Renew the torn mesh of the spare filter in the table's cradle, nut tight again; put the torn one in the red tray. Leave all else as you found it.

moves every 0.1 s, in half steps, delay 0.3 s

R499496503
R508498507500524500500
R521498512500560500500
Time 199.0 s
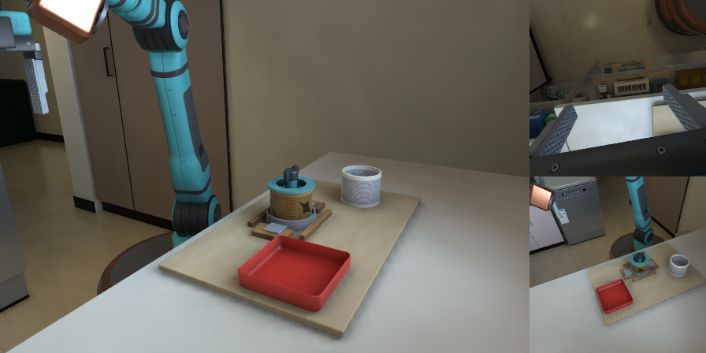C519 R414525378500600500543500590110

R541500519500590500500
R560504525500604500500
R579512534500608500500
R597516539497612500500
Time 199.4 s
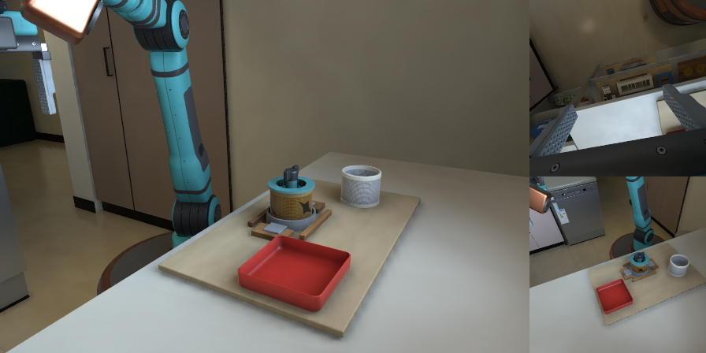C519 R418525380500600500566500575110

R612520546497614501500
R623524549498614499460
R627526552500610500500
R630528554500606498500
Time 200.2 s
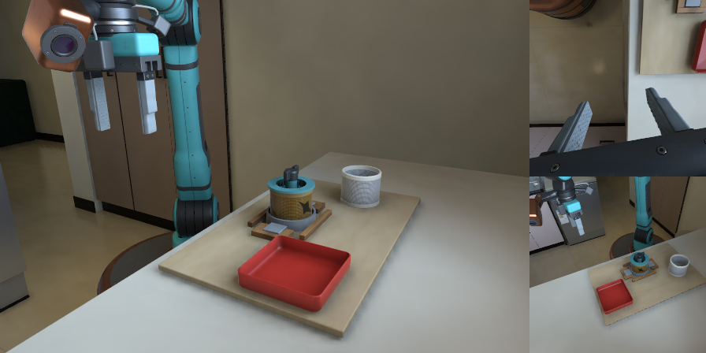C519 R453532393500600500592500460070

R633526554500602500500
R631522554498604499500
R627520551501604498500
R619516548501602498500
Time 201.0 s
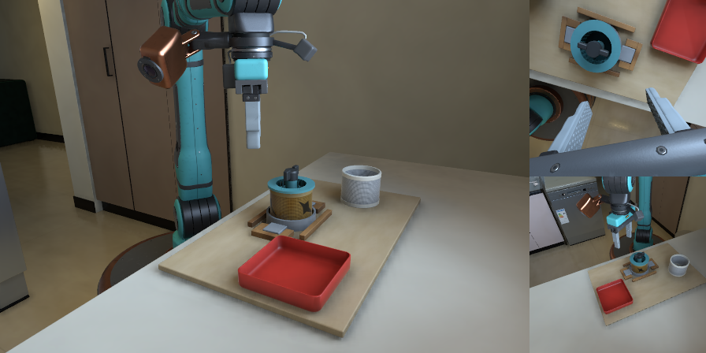C519 R501542411500600499486499401070

R526498511502532499500
hold
hold
hold
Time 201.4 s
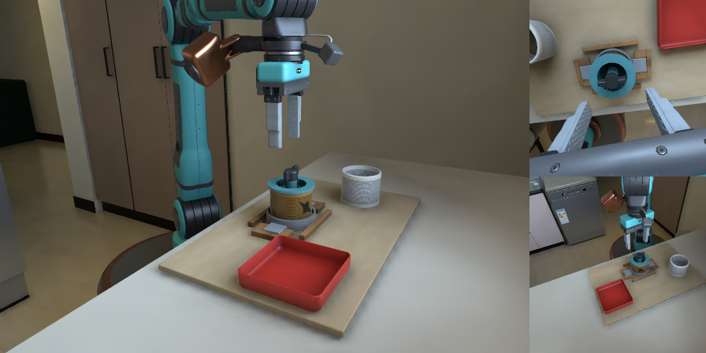C519 R510543415500600500453499412070

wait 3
R498496505
R498494505
hold
hold
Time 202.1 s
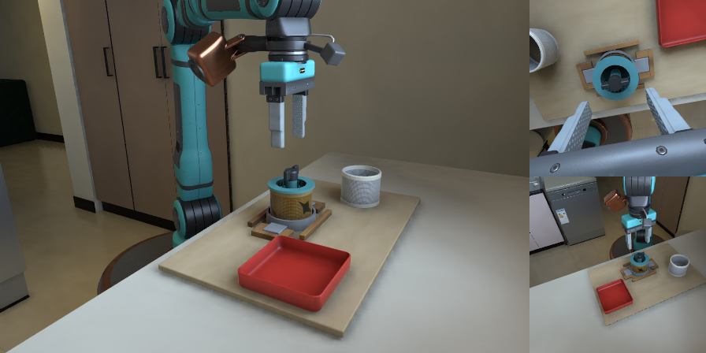C519 R511543415500600500451500413070

hold
R501516502500502500488
R504536503
R505554502500504500500
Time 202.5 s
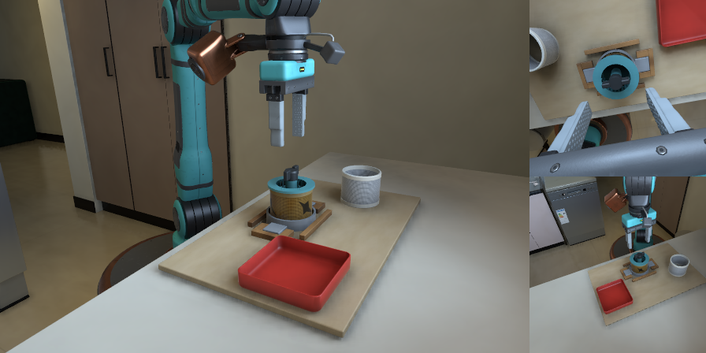C519 R511542415500600500451500413070

R506558503500504500500
R504554502
R504546502
R501534502
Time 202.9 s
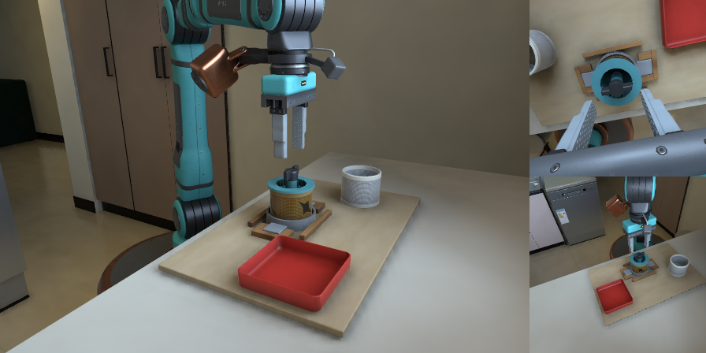C519 R512550415500600500449500414058

R499522503499500498497
R498512504
hold
hold
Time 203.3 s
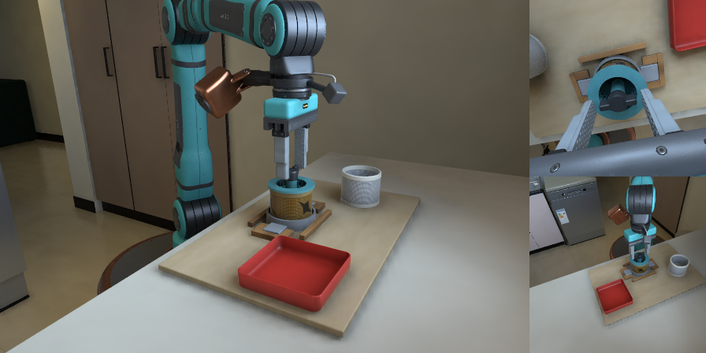C519 R512557415500600500449500414058

hold
R498498501498500501482
hold
hold
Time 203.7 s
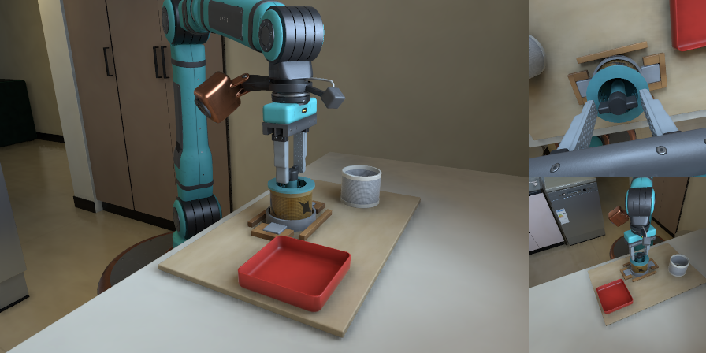C519 R512558415501600500449500414055

hold
R499498503498494501500
R499498503498484501490
R499498503498480501500
hold
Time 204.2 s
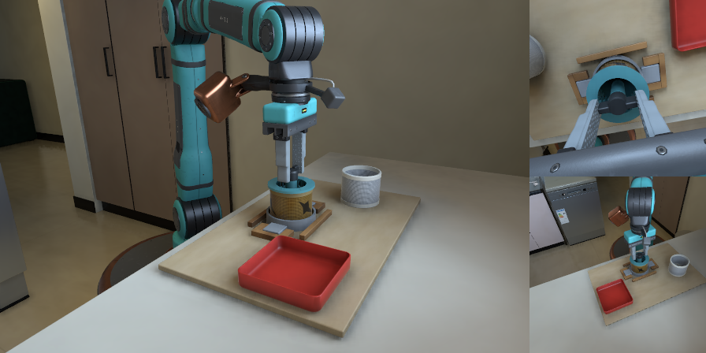C519 R512558415501600500449500414045

hold
hold
R499498503498450501500
R499498503498404501500
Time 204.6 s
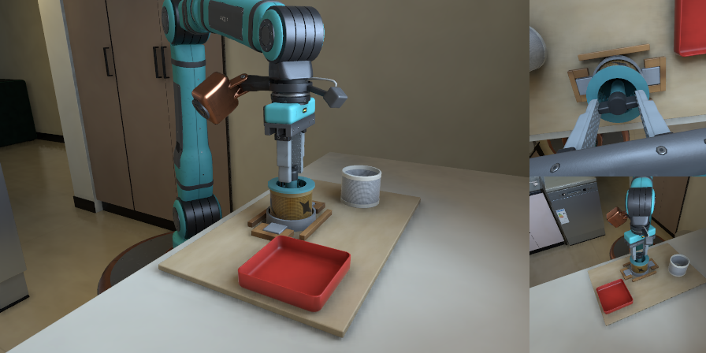C519 R512558415501600500456500410045

R499498503498370501500
R500498502498364500500
R500498502498364500500
R500498502498364500500
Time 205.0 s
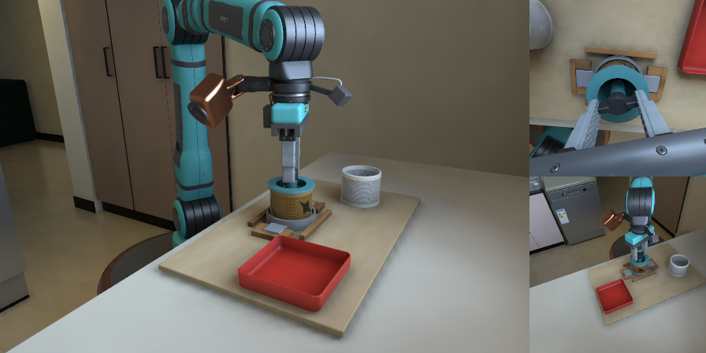C519 R512558415500600500489500401045

R499498502498364499500
R499498502498362499500
R500498503499362499500
R499498503499364498500
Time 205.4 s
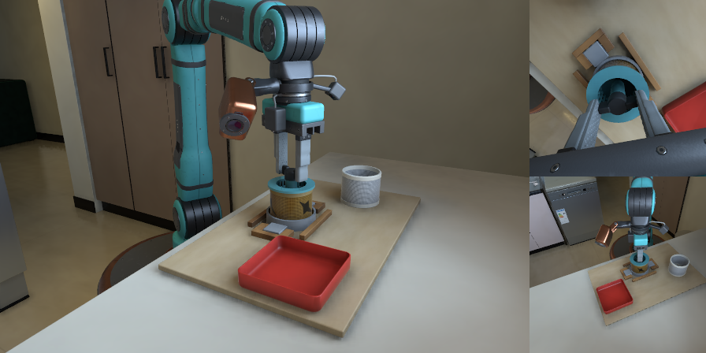C519 R512558415500600501573501432045

R499498503499364498500
R500498502500364498500
R500498502500364498500
R499498502499364498500
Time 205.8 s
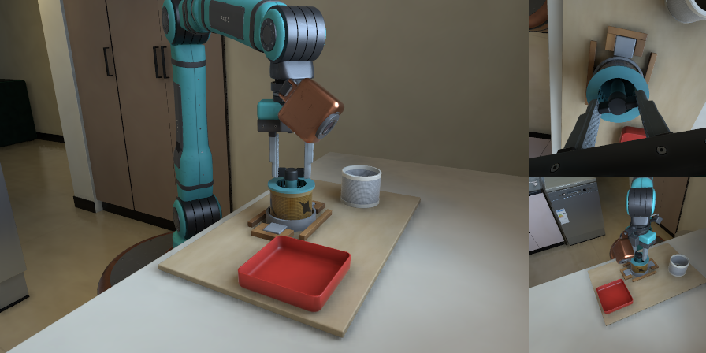C519 R512558415500600500600500498045

R499498502499364497500
R499498502500364500500
R500498503500364500500
R499498503500362500500
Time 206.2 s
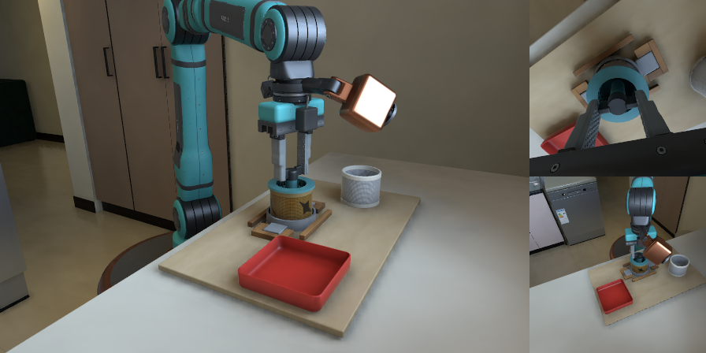C519 R512558415500600500569500572045

R499498502502362500500
R500498502502364500500
R500498502500364500500
R499498502500364500500
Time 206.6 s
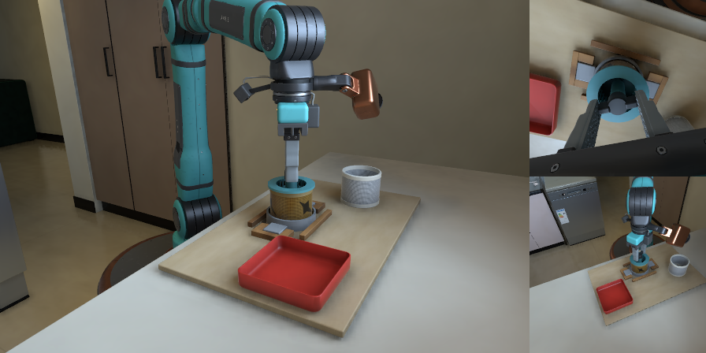C519 R512558415500600499493501600045

R499498502500364500500
R499498501501364501500
R499498503500364500500
R499498503500370500500
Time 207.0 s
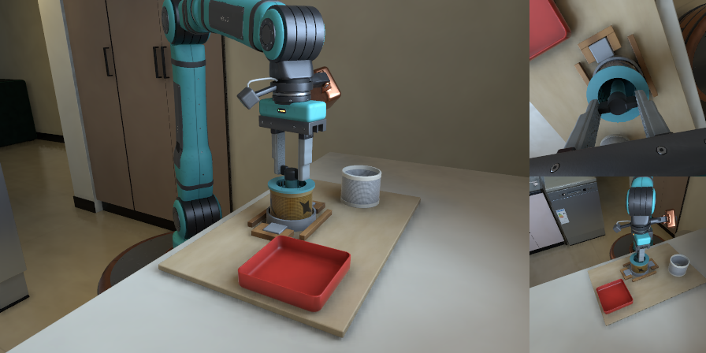C519 R512558415500600499416501554045

R498498502500410500500
R500498502500454502500
R500498502
hold
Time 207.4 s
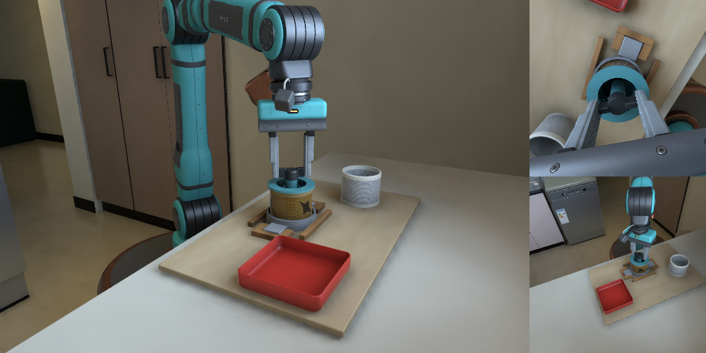C519 R512558415501600500402501481045

R500498502500500500500
R500498502500500500511
hold
hold
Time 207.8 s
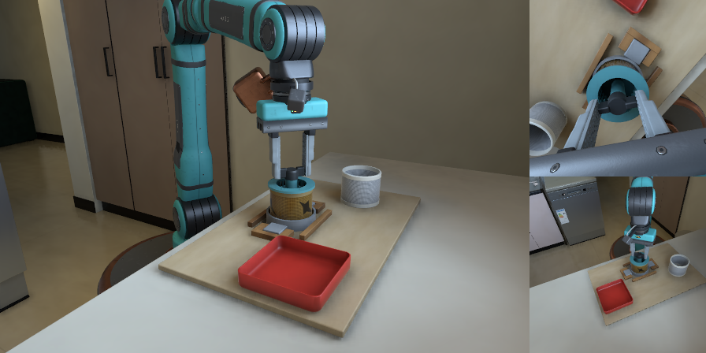C519 R512558415500600500403500475045

hold
R499496504500506500500
R499498504500544500500
R499498504500588500500
R498498502500618500500
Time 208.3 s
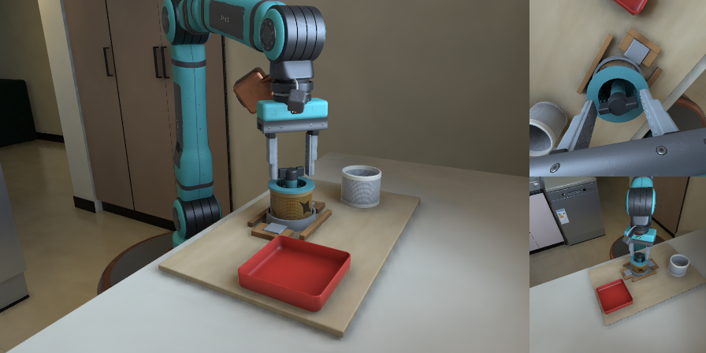C519 R512558415500600500403500476056

R498496502500630500500
R498496502500632498500
R499496503499632498500
R499498503499630498500
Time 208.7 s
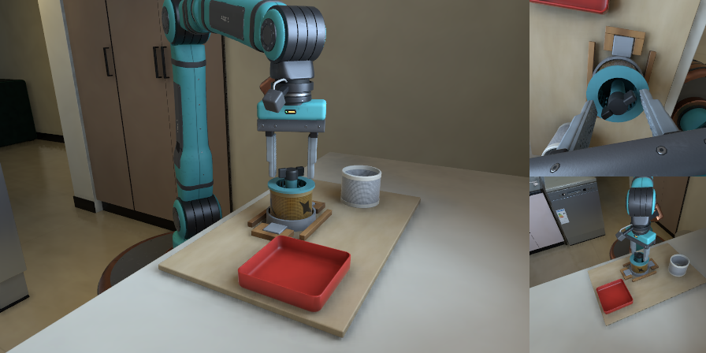C519 R512558415500600500406500535056

R499498501500630500500
R499498502500632500500
R499496502500632500500
R499496504498632500500
